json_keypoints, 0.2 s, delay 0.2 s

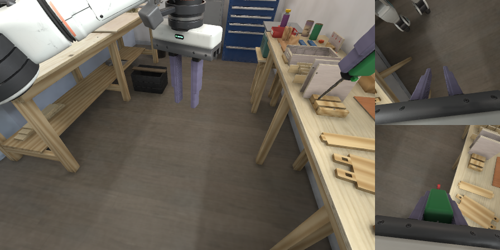R 482 -329 348, 39 -1 -92, -1 -100 0, 42. L 520 3 240, 1 0 -100, 48 88 0, 34. Base. Head 0 43. Camera 153 0 496, 73 0 -68, 0 -100 0
{"right": {"points": [435.2, -328.3, 458.8, 482.3, -298.2, 348.2, 481.7, -360.1, 348.4]}, "left": {"points": [519.5, 3.5, 360.3, 533.2, 26.5, 240.3, 507.3, -20.6, 240.4]}, "base": [0.0, 0.0, 0.000], "head": [0.001, 0.751]}

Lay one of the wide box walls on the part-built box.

{"right": {"points": [434.3, -329.2, 459.8, 481.5, -304.1, 349.2, 481.0, -355.7, 349.4]}, "left": {"points": [519.2, 2.7, 360.5, 533.0, 25.9, 240.6, 507.2, -21.3, 240.5]}, "base": [28.7, 0.0, 0.000], "head": [0.003, 0.751]}
